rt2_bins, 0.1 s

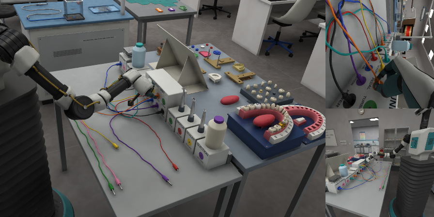R 592 -436 115, 65 -31 -70, 43 90 0, 1, tips 17 36 124, 16 59 126, 6 45 63, -10 43 56, -22 42 51. Base. Camera -632 -1171 1022, 72 40 -57, 53 -84 9

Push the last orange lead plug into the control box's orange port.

0 129 127 128 128 128 130 255 129 133 124 129 123 124 128 128 128 128 128 128 128 128 128 128 128 128
